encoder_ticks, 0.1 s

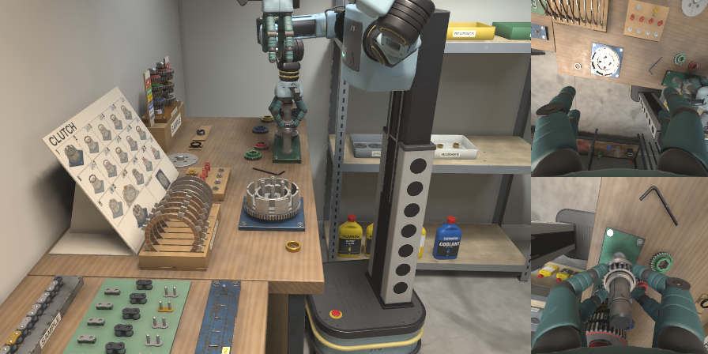R joints 87 5 -94 105 85 -87 92, 327 70 118, 2 -1 -100, 99 14 2, 28, tips 20 -21 129, 19 23 130, -19 23 130, -19 -23 130. L joints 145 69 -114 96 -68 116 -62, 404 381 387, 0 0 -100, 0 -100 0, 112, tips 19 66 131, 19 -66 131, -19 -66 131, -19 66 131. Torso joints 766. Base. Camera 545 1430 561, -10 -90 -42, -99 11 0
3039,2106,979,3242,3015,1053,3092,28,20,-21,129,19,23,130,-19,23,130,-19,-23,130,3694,2832,754,3140,1275,3362,1344,112,19,66,131,19,-66,131,-19,-66,131,-19,66,131,766,0,0,2048

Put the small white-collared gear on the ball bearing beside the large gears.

3020,2105,956,3235,2992,1072,3089,13,19,-2,121,20,-9,112,-18,-8,112,-18,9,113,3691,2829,753,3136,1275,3361,1341,112,19,66,131,19,-66,131,-19,-66,131,-19,66,131,766,0,0,2048
